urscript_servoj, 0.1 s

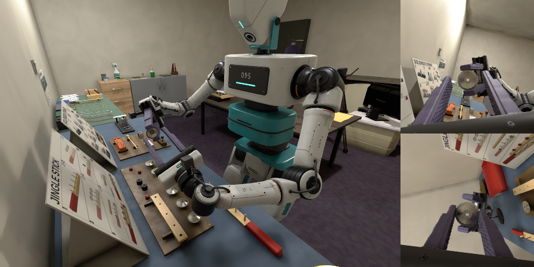R joints 27 39 -24 106 -75 47 59, 518 -56 1026, 35 93 -12, -37 3 -93, 42. L joints 30 15 -22 75 -50 68 -65, 522 -9 1025, 6 -95 30, -92 6 38, 58. Torso joints 347. Base. Camera 716 539 1283, -50 -76 -40, -83 56 -1
servoj([0.4633, 0.6721, -0.4147, 1.8516, -1.3012, 0.8262, 1.0302]) # right
rq_move(171) # right
servoj([0.5303, 0.2669, -0.3924, 1.3039, -0.8754, 1.1887, -1.1267]) # left
rq_move(140) # left
set_torso([0.347])
set_base([0.000, 0.000, 0.0000])

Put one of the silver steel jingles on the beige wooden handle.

servoj([0.4647, 0.6727, -0.4155, 1.8510, -1.3021, 0.8274, 1.0297]) # right
rq_move(188) # right
servoj([0.5307, 0.2643, -0.3941, 1.3039, -0.8770, 1.1862, -1.1270]) # left
set_base([0.000, 0.000, -0.0002])
